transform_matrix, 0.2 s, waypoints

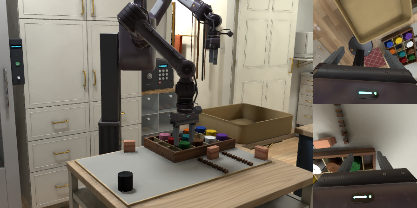R 245 -569 100, 0 0 -100, -84 -55 0, 64. L 441 -55 373, 0 0 -100, 0 -100 0, 110. Base. Camera 108 -1868 523, 2 98 -21, 100 -2 1
right matrix: 0.546 -0.838 -0.002 0.245 -0.838 -0.546 0.004 -0.569 -0.005 0.000 -1.000 0.100; gripper: 0.064
left matrix: 1.000 0.000 -0.003 0.441 0.000 -1.000 0.003 -0.055 -0.003 -0.003 -1.000 0.373; gripper: 0.110
base: 0.000 0.000 0.000

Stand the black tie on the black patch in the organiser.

right matrix: 0.546 -0.838 -0.002 0.211 -0.838 -0.546 0.003 -0.607 -0.004 0.000 -1.000 0.100
left matrix: 1.000 0.000 -0.002 0.441 0.000 -1.000 0.002 -0.055 -0.002 -0.002 -1.000 0.373
